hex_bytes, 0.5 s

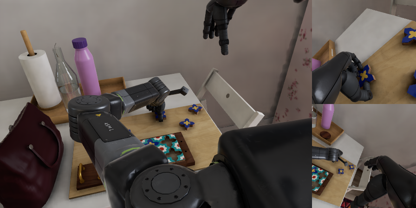R 139 212 570, 0 100 0, -15 0 99, 96, tips 15 -12 123, 21 106 124, 4 106 125, -13 107 122, -28 104 102. L -19 608 781, 0 100 0, 11 0 -99, 23, tips 17 -20 107, 16 -73 108, 6 -44 74, -10 -40 66, -21 -39 60. Base. Camera 621, -3 57 82, 100 6 0

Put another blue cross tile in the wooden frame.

800800800800800800000800800800800800800800800800800800800800800800800800800800800800D4B7FC7E87F680D83E7EB8008007EC8008008007FF7FA7F3800800800
